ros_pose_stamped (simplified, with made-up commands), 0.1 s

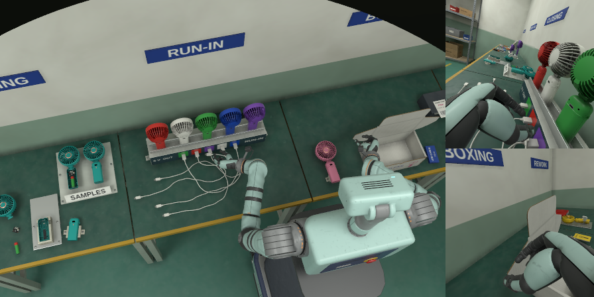R 391 -248 255, 75 25 -62, 31 -95 -1, 14, tips 13 21 105, 13 58 105, 6 37 62. L 504 328 138, 86 23 -45, 26 -97 1, 10, tips 13 -23 105, 13 -55 106, 5 -37 63. Base. Camera -229 516 1894, 39 -11 -91, -23 -97 2
right_pose: {position: {x: 0.3913, y: -0.2476, z: 0.2552}, orientation: {x: -0.888, y: -0.141, z: -0.432, w: 0.072}}
right_gripper: {position: 0.0139}
right_thumb: {thumb_x: 0.0129, thumb_y: 0.0211, thumb_z: 0.1048}
right_index: {index_x: 0.0131, index_y: 0.0582, index_z: 0.1049}
right_middle: {middle_x: 0.0056, middle_y: 0.0369, middle_z: 0.0619}
left_pose: {position: {x: 0.5043, y: 0.3285, z: 0.1385}, orientation: {x: -0.844, y: -0.115, z: -0.520, w: 0.064}}
left_gripper: {position: 0.0097}
left_thumb: {thumb_x: 0.0126, thumb_y: -0.0235, thumb_z: 0.1047}
left_index: {index_x: 0.0126, index_y: -0.0548, index_z: 0.1057}
left_middle: {middle_x: 0.0050, middle_y: -0.0369, middle_z: 0.0627}
base: {forward: 0.0000, left: 0.0000, turn_left: 0.000}

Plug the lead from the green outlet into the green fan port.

right_pose: {position: {x: 0.3924, y: -0.2482, z: 0.2548}, orientation: {x: -0.888, y: -0.141, z: -0.431, w: 0.072}}
right_gripper: {position: 0.0141}
right_thumb: {thumb_x: 0.0130, thumb_y: 0.0211, thumb_z: 0.1049}
right_index: {index_x: 0.0130, index_y: 0.0581, index_z: 0.1049}
right_middle: {middle_x: 0.0055, middle_y: 0.0372, middle_z: 0.0611}
left_pose: {position: {x: 0.5014, y: 0.3126, z: 0.1231}, orientation: {x: -0.850, y: -0.180, z: -0.486, w: 0.090}}
left_gripper: {position: 0.0101}
left_thumb: {thumb_x: 0.0126, thumb_y: -0.0231, thumb_z: 0.1048}
left_index: {index_x: 0.0124, index_y: -0.0553, index_z: 0.1058}
left_middle: {middle_x: 0.0047, middle_y: -0.0368, middle_z: 0.0622}
base: {forward: 0.0000, left: 0.0001, turn_left: 0.000}
